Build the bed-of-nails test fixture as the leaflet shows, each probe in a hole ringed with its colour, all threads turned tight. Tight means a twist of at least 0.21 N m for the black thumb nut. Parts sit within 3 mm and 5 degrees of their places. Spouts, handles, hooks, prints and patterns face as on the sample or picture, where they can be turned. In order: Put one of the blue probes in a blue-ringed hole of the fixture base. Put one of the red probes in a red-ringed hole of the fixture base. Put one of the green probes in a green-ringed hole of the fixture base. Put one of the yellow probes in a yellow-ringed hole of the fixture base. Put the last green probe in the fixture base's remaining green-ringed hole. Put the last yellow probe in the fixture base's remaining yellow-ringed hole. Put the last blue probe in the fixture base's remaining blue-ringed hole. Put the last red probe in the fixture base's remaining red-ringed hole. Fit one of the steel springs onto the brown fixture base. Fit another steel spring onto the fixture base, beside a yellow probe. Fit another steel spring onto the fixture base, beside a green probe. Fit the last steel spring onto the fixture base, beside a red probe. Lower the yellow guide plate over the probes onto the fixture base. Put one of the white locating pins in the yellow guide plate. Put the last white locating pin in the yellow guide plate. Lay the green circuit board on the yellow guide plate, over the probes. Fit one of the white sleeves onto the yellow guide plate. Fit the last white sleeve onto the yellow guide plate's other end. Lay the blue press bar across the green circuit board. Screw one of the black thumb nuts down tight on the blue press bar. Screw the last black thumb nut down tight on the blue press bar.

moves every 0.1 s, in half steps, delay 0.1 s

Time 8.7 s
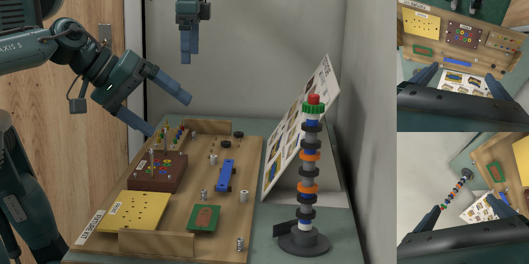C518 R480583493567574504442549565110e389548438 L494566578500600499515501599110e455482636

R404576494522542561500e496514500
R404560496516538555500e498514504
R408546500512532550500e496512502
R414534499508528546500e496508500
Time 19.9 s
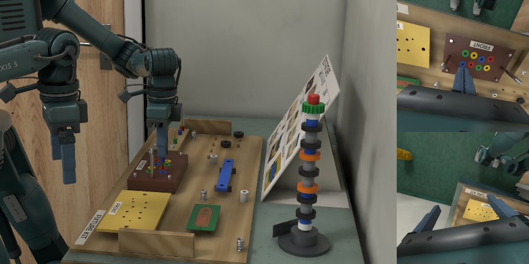C518 R440599492500600500463500593110e387552439 L479621569500600500515500599002e454579638

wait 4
L500504500
L498508500
L498510500
L498510500
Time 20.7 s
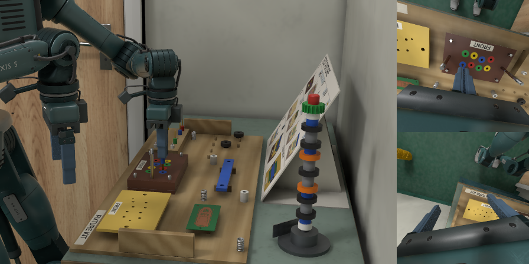C518 R440599492500600500463500593110e387552439 L479622569500600500515500599002e454579639

L500510500
L500510500
L500510500
L500512500
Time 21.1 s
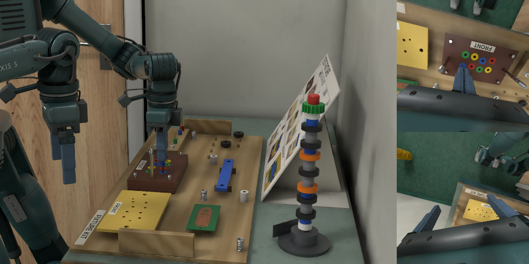C518 R440599492500600500463500593110e387552439 L479624569500600500515500599002e453580639

L500512500
L500514500
L500514500
L500514500
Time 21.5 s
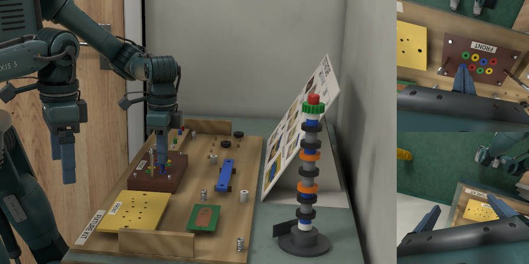C518 R440599492500600500463500593110e387552439 L479626569500600500514500599002e453581638

L500514500
L500514500
hold
L500504500
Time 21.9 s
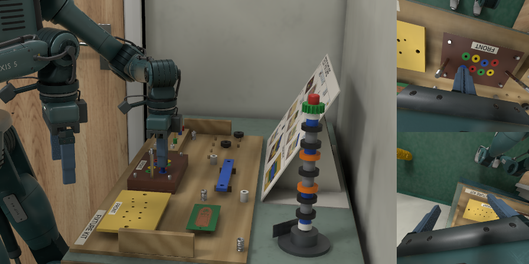C518 R440599492500600500463500593110e387552439 L479628569500600500515500599002e453581638

L500502500
hold
hold
L500500500500500500510
L500500500500500500508
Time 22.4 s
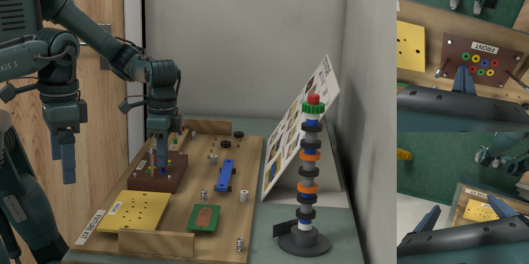C518 R440599492500600500463500593110e387552439 L479628569500600500515500599002e453581638

hold
L500500500
L500490500
L500474500
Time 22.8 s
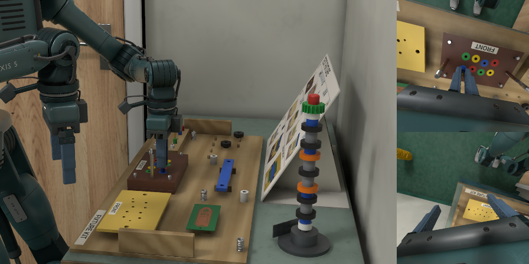C518 R440599492500600500463500593110e387552439 L479627569500600500515500599009e453581638

L504458510500500500507
L511446528e515472525
L520454553e520456551
L531478577500498500500e507462570
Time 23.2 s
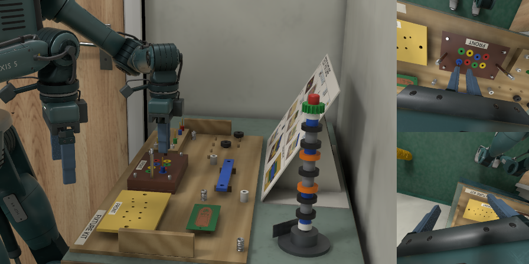C518 R440599492500600500463500593110e387552439 L481617575500600500515500599016e456575645

L536496591e489476576
L534500595
L526500597
L518500601
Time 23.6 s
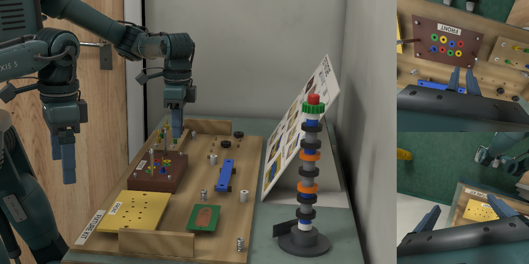C518 R440599492500600500463500593110e387552439 L488616596500600500514500599016e452570661

L510500602
L502500600
L498500602
L498500602
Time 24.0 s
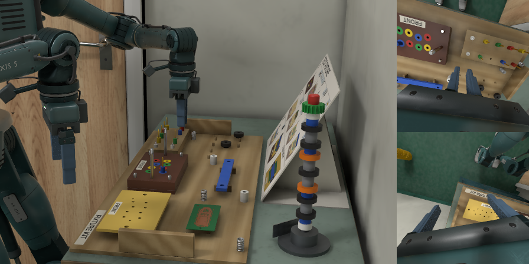C518 R440599492500600500463500593110e387552439 L489616619500600500514500599016e443565677

L498500602
L498500602
L498504600
L498510592
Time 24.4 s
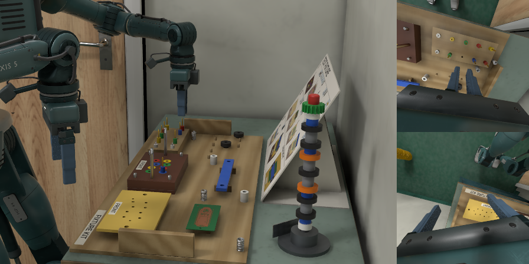C518 R440599492500600500463500593110e387552439 L489616641500600500514500599016e432557690

L499522576
L500538554
L499542528
L498534510
